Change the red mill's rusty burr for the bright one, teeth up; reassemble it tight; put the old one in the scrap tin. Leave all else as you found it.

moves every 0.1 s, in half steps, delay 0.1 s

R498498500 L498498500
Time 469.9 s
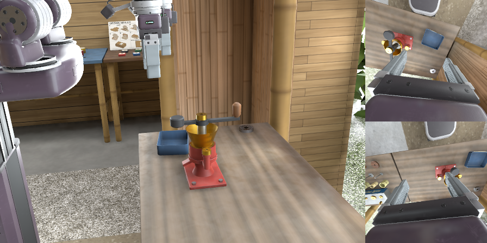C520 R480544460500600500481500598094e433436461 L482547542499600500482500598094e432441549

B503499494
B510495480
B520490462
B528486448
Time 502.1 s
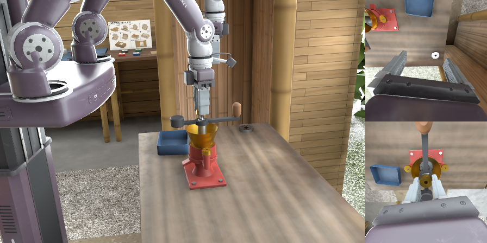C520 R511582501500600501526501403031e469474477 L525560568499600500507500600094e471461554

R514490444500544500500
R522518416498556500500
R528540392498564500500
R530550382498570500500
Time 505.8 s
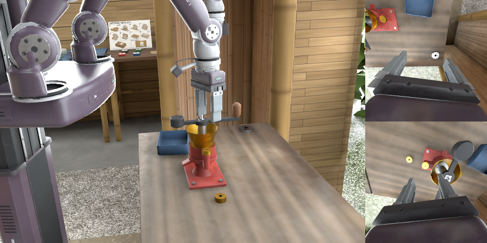C520 R513580492501600499457501590058e470472472 L525560568499600500507500600094e471462554

R478488568502554502500
R488506540502538500500
R494516516502524500500
R496512504502512500500
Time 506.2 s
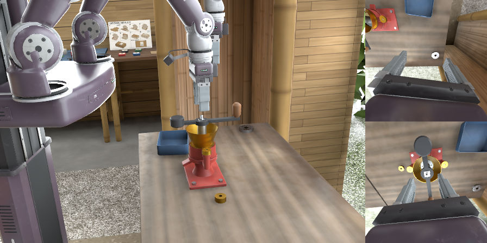C520 R511580501500600500484500599058e468473477 L525560568499600500507500600094e471462554

hold
R498500498
R498498498500500500500
hold
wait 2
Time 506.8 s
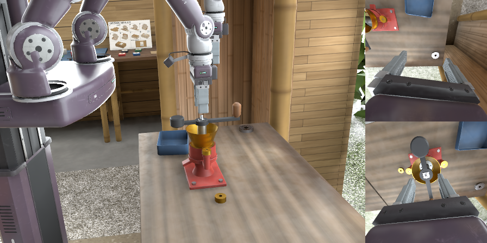C520 R510581502500600500488500599058e469474478 L525560568499600500507500600094e471462554

hold
R498500498
hold
R498500498
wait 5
R498498498500498500500
hold
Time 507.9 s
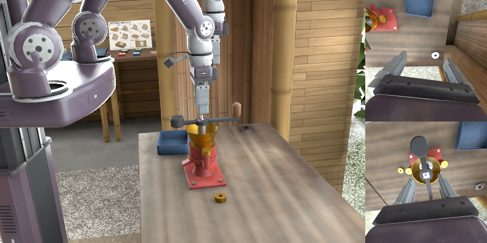C520 R511582502500600500488500599058e469474478 L525560568499600500507500600094e471462554

hold
R496508498
R496520498
R498532498
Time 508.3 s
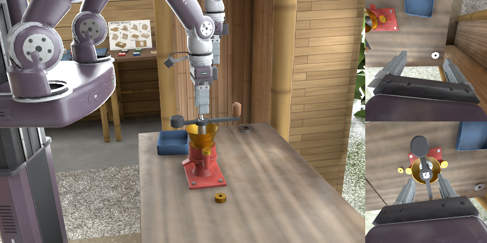C520 R510583502500600500487500599058e470475478 L525560568499600500507500600094e471462554

R498540498
R496536498
R496524498
R498512498
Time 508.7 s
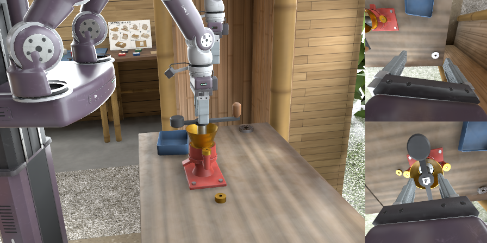C520 R510591502500600500487500599058e472480480 L525560568499600500507500600094e471462554

hold
hold
R498498498500500498471
hold
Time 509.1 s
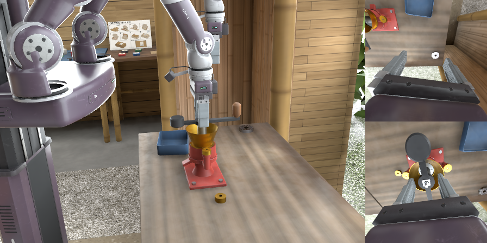C520 R510592502500600500487500599056e473480480 L525560568499600500507500600094e471462554

hold
hold
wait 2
R498490498
R498478498
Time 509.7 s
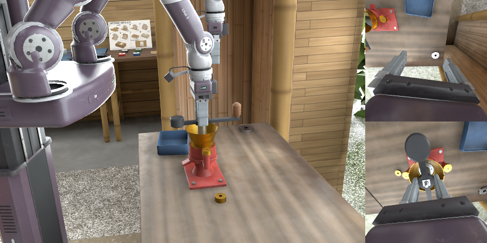C520 R510592502500600500487500599039e472480480 L525560568499600500507500600094e471462554

R498460498
R498444498500502500500
R506424496500508500500
R516418494500518500500
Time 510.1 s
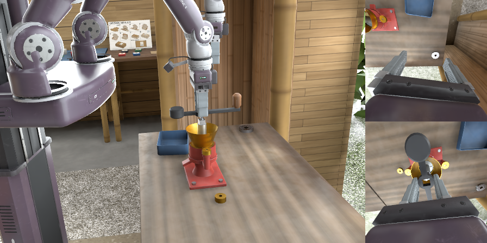C520 R511581501501600500489500599039e468473477 L525560568499600500507500600094e471461554

R534444490502538500500
R552486484500556502500
R572526478500574502500
R586550476500588500500
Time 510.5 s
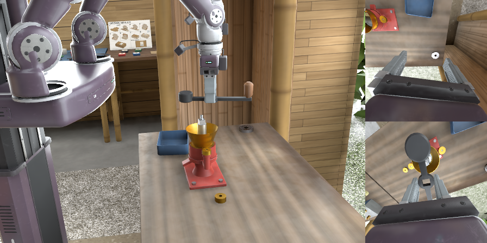C520 R519575499499600500520500598039e470473475 L525560568499600500507500600094e471462554

R592560474500596498500
R590566474500594496500
R578580476500584496500
R564598480500568498500
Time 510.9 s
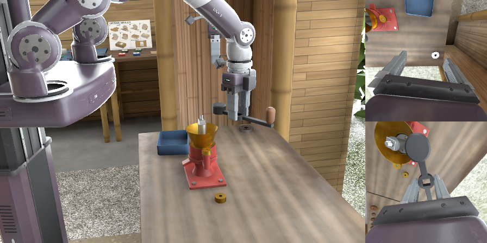C520 R540591494499600500582500558039e486495474 L526560568499600500507500600094e471461554

R542612486500544498500
R522622492500524498500
R506626496
R498620498500502496500
